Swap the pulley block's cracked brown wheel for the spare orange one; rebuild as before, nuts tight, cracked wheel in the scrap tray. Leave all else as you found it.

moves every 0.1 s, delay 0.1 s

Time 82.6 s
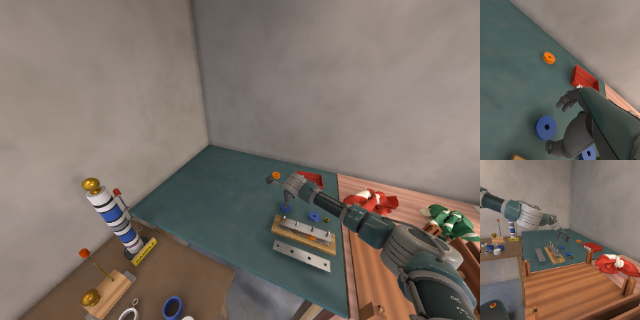C535 R559651382500600500541500591062t514508625i524585625m506585625r490540562l479540555e593591289

R484484459t500512500i500488500m500488500
R481497449t500511500i500488500m500488500
R481502451t500509500i500495500m500495500
R485514462t500503500i500496500m500496500
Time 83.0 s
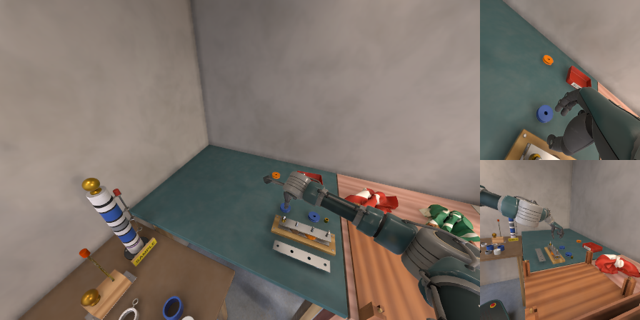C535 R553642368500600501541499591040t515519625i524573625m506574625r490540566l478539560e600588284

R490526476t500503500
R494529488t500503499i499496499m500496499
R497523496t500501500i499500500m500499500e498506499
R499512499i500501500
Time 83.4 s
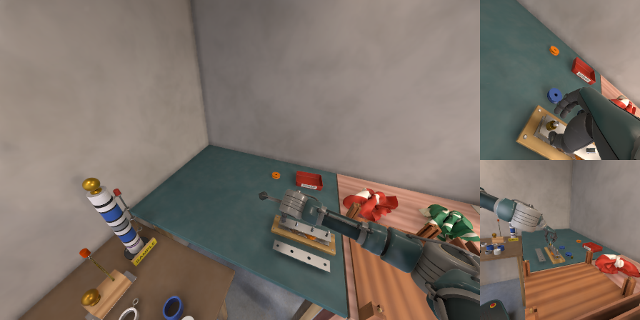C535 R549650357500600500541500591031t515524624i524569625m506569625r490540566l478539560e602593280

Rm500501500
Rm500501500
hold
Rt500504500i500498500m500497500
R500500499t500506500i500495500m500495500
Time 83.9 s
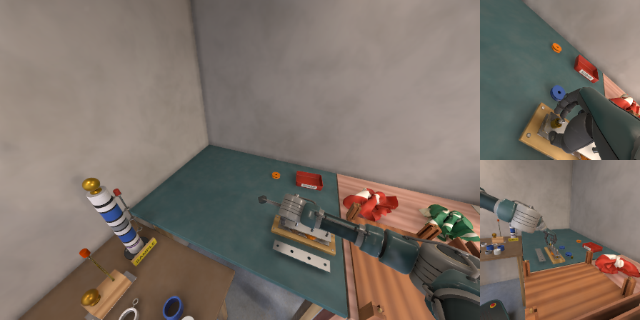C535 R549654357500600500541500591031t515524625i524570625m506570625r490540566l478539560e602593280

R500501499
Rt500505500i500495500m500495500
R499499499t500505500i500495500m500495500
Ri500495500m500495500
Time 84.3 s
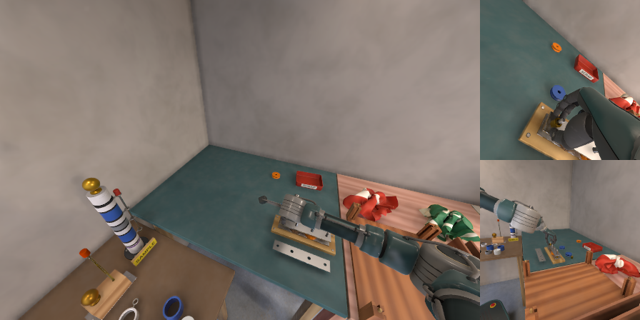C535 R549654357500600500541500591019t515530625i524564625m506564625r490540566l478539560e602593280

Rt500505500i500495500m500495500
Rt500500499i500495500m500495500
Ri500495500m500499500
R499499499t500505498i499499499m500499499
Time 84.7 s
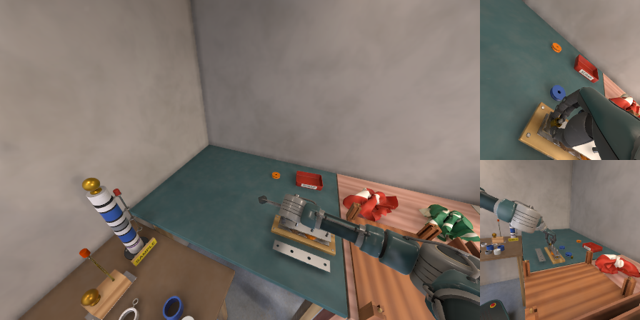C535 R549654357500600500541500591012t515531625i524559626m507559626r490540566l478539560e602593280

Rt501512497i499499499m500498498r500500498l501501498
Rt501515497i499497499m499495498r500500497
Rt501511498i499496499m499496499l501500497
R500496499m500496498r500500497l501500497
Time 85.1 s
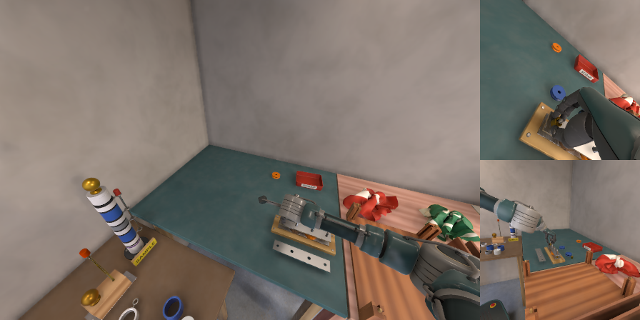C535 R549654357500600500541500591010t515534624i524560626m506559625r490540564l479540558e602593280

R500493499i499495498m500496498r500500497
R499486500500500499500l500500498
R499480499t500510497r500500497l500500498
R499475499t500511496i499495498m500496498l500500498
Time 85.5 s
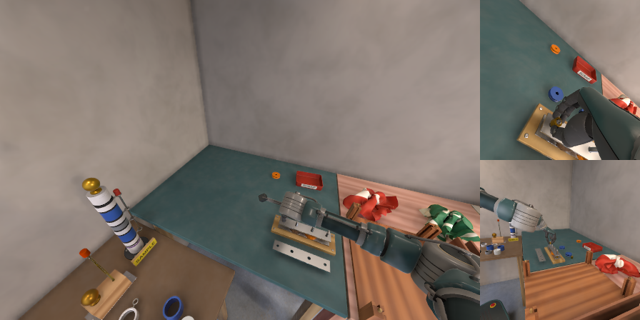C535 R549650357500600500541500591010t516534625i523559625m506558625r490540561l479539555e602592280

R499473501t500512496i499494498r500501497l500501498
R498476509m500495498l500501498
R497482519r500501498
R495491533r500501498l500501499e485496519
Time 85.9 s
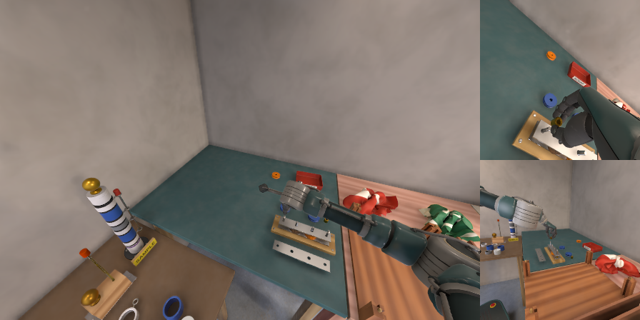C534 R549640360500600500541500591010t515534624i524560625m506559625r490541558l479540552e602589282

R494497544t500512496i499493498l500501499e477497525
R493499549r499501499
R494502548r499502499
R495514539
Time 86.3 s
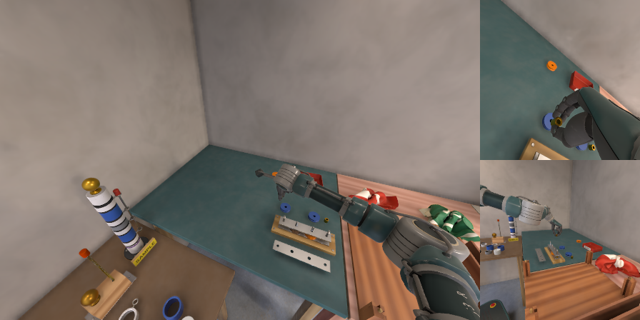C535 R547638378500600499541500591009t515535624i524560625m506559625r490542556l478541551e593587291

R496529527
R498541513
R499545503
R499542498e491515498
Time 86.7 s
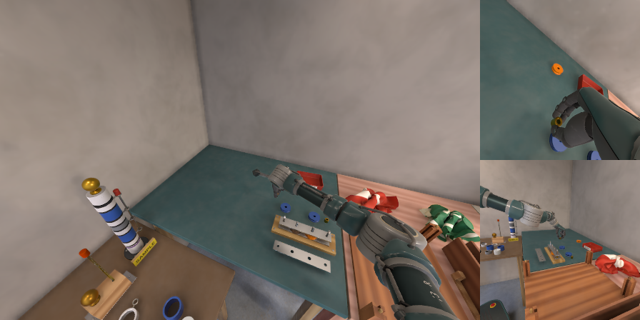C535 R546651388500600499541500591009t515535624i524560625m506559625r490543556l478542551e583592297

R499534498
R499524499
R499517499
R500509498500500500500
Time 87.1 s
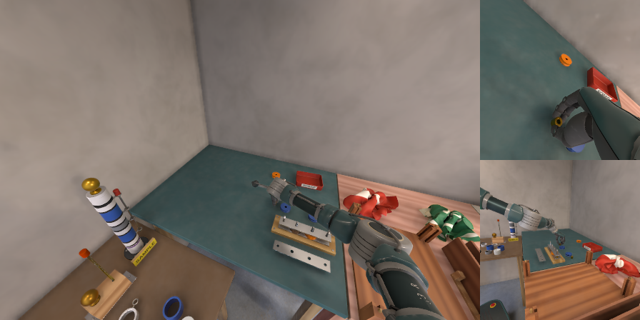C535 R546664388501600500541500591009t515535624i524560625m506559625r490543556l478542551e580597296

R499502498
hold
hold
R499500499t500509497i499495498m500496498
Rt500503499i500498499m500499499
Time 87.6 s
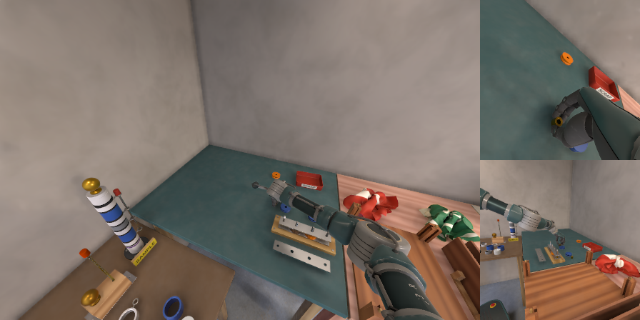C535 R546666389500600500541500591009t515535624i524559625m506558625r490543556l478542551e579598296

Rt500499500i500501500m500501500
Rt500499500i500502500m500502500
Rt500499500i500502500m500502500
R500497499t500498500i500503500m500503500
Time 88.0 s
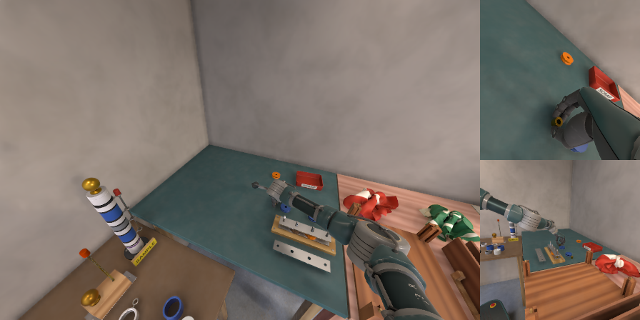C535 R546666388500600500541500591012t515533624i524561625m506560625r490543556l478542551e579598296

R500490499t500494500i500505500m500506500r500499501l500499501
R499482499t500493500i500506500m500507500r500499502l500499504
R499473499r500498506l500499503
R500466499m500503501r500499504l501499506
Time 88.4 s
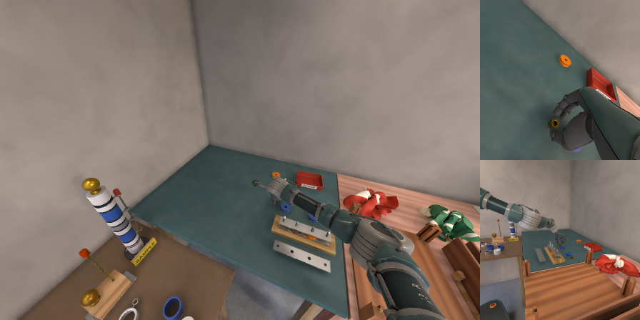C535 R546661388500600500541500591024t515527624i524567625m506566625r490542557l478540553e580597296

R500457497r500497504l501499504e511481502
R503453492t500497500i499503500m500503500r500499505l501499504
R512466477t500492500i499508500m500508500
R521485462t500487500i500513500m500513500r500501503
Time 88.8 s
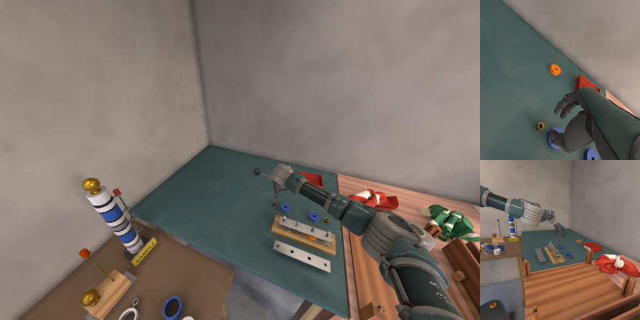C535 R548644386500600500541500591030t515525624i524569625m506569625r490539564l479539558e585590296

R527496453t500488500i500511500m500511500l500500501
R527499452i500507500
R526500452e536491463
R526501452m500501500e534487462
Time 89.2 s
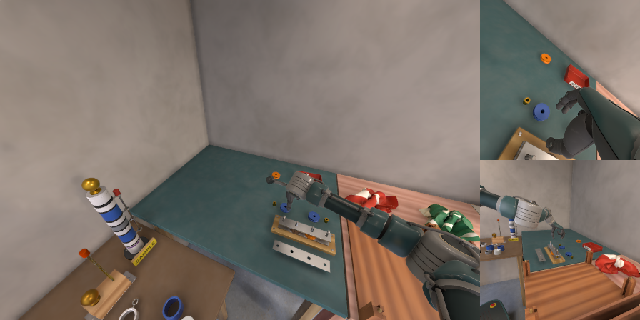C535 R558642368500600500541500591054t515512624i524582625m506582625r490540566l478539560e601588283

R525505454
R523511458
R514523472
R506532487
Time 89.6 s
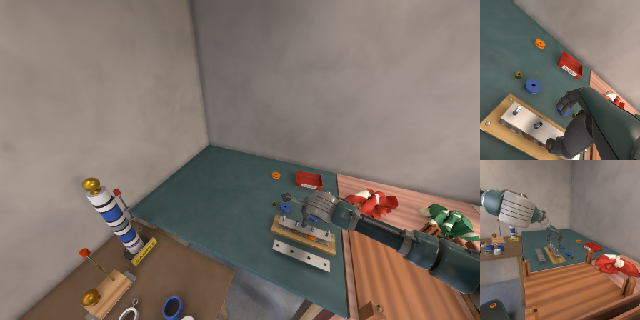C534 R568645350500600500541500591056t515511624i524582625m506582625r490540566l478539560e613584268

R500532497
R499523500
R499512500
hold
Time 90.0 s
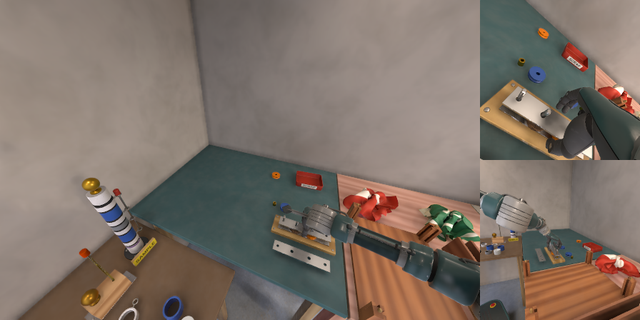C535 R569657348500600500541500591056t515511624i524582625m506582625r490540566l478539560e613587265

hold
hold
Rt500506500i500495500m500495500
R499498500501500501500
Ri500495500m500495500
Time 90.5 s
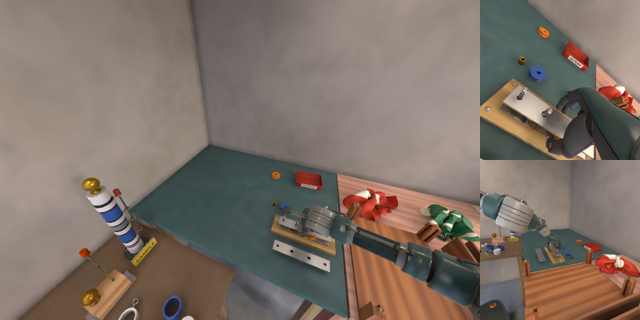C534 R569657349500600500541500591051t515514624i524580625m506580625r490540566l478539560e613588266

R499499499t500504500i500495500m500495500
Rt500504500i500495500m500495500
Ri500495500m500495500
Rt500504500i500495500m500495500
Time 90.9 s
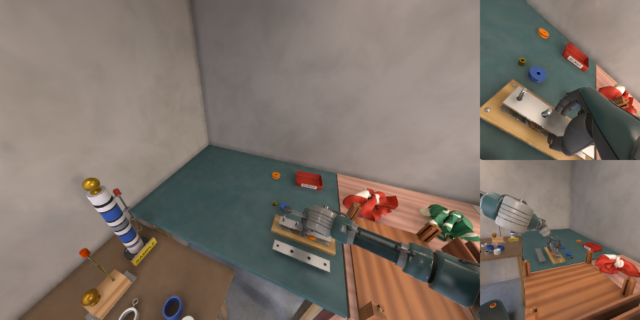C534 R569657349499600500541500591040t515519624i524574625m506574625r490540566l478539560e613588265

Ri500498500m500498500
Rt501515497i499494499m500494498r500500498l501500498
Rt502526493i499489497m500490496r500500497
Rt502529492i499487497m499488496l501500497
R499499499t502529492i499485496m499485495r500500497l501500497
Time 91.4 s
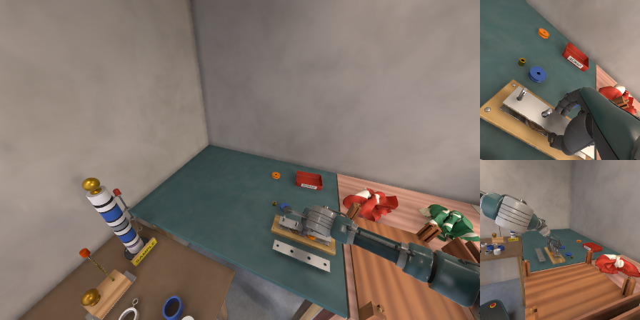C534 R569657349499600500541500591036t515521624i524572625m507572625r490540564l479539558e613588265

Rr500500497
Rt503528492l500500498
R499496499r500500497l500500498
R499492499
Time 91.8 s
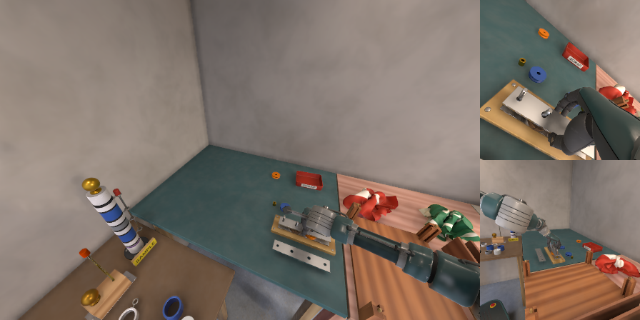C535 R569657349499600500541500591036t515521624i524571625m506572625r490540561l479539555e613588265

R499484499r500501497l500501498
R499477499
R500471499
R500469501r500501499l500501498e503487501
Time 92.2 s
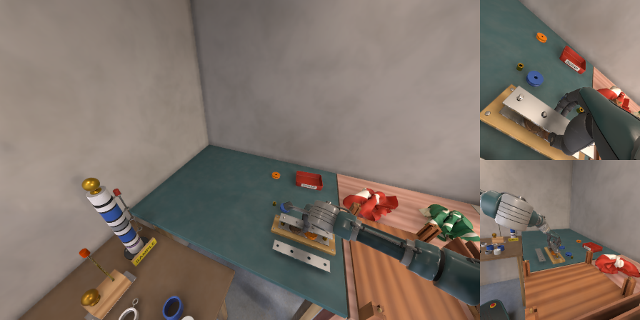C535 R569650349499600501541500591036t515521624i524571625m506571625r490541558l478540553e614586265

R501473510e500489506
R503481520
R506490535r499501499l500501499
R508497546
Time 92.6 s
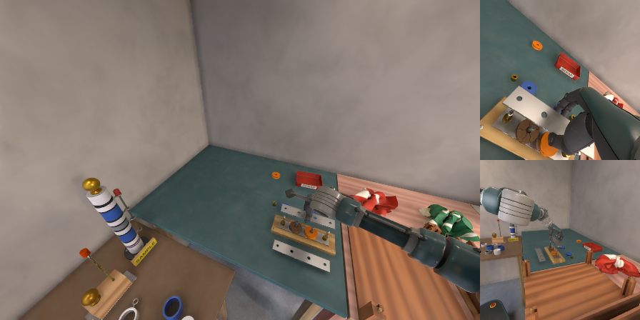C534 R570641355499600500541500591036t515521624i524571625m506571625r490542557l478541551e614582267

R509503550
R508510546
R505525530
R502540513e487514510
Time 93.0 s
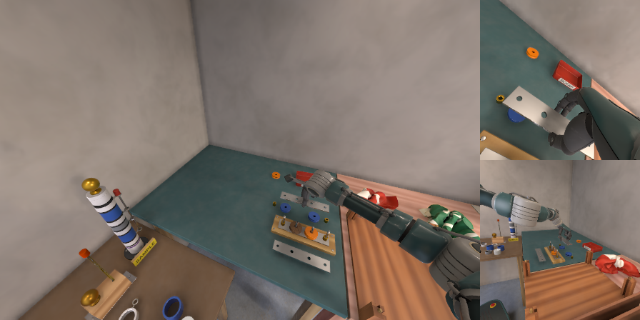C535 R574643374499600500541501591036t515521624i524571625m506571625r490542556l478542551e606585278

R500544501
R499537498
R499527498
R499518499
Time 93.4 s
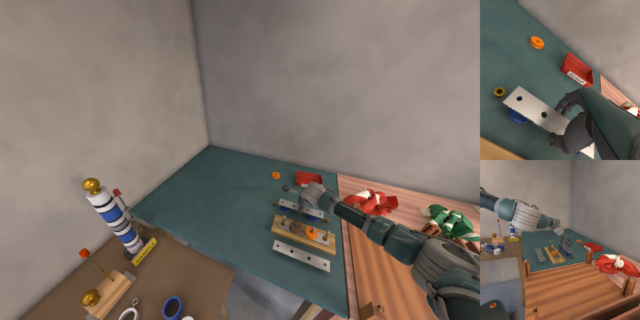C535 R575660376499600500541500591036t515521624i524571625m506571625r490542556l478542551e602591280

R499509499
hold
hold
Rt502522495i499489498m500490497r500501500
Rt501508499i499496499m500496499
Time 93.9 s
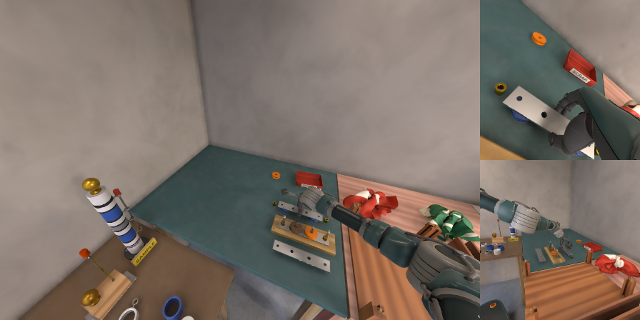C535 R575663376499600501541500591037t515520625i524572625m506572625r490543556l478542551e601594281

Rt500499500i500501500m500501500r500499500
Rt500499500i500501500m500501500r500499500
Rt500499500i500502500m500502500
R499498499t500498500i500502500m500502500
R499491499t500495500i500506500m500506500r500500501l500499501
R499482499t500493500i500508500m500507500r500498503l501497503
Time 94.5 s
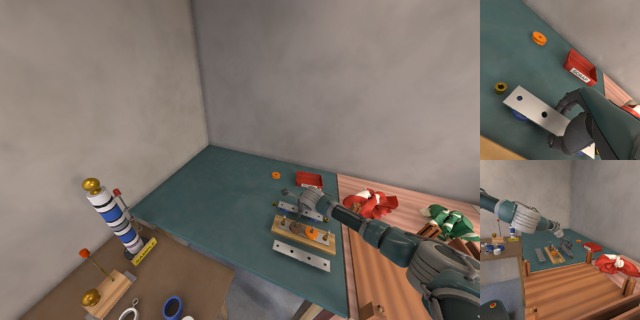C535 R575663376499600500541500591042t515517625i524574625m506574625r490542556l478542551e601594280

R499474499t500495500i500506500m500506500r500499506l500499504
R499469499l501498504
R498461497r500500503l501499505
R496457493t500499500i500502500m500502500r500500502l501499504e510481497
